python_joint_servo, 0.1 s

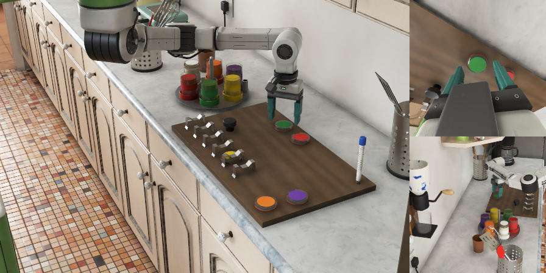R joints -45 71 86 89 -70 -94 -83, 829 -23 954, 0 0 -100, 65 -76 0, 69. Torso joints 489. Base. Camera -70 -1427 1824, 36 79 -49, 90 -43 -3
arm.servo_j([-0.781, 1.232, 1.492, 1.547, -1.226, -1.637, -1.445])
arm.gripper.move(0.069)
torso.move(0.489)
base.move(0.000, 0.000, 0.000)

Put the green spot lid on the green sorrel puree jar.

arm.servo_j([-0.784, 1.223, 1.498, 1.542, -1.217, -1.628, -1.438])
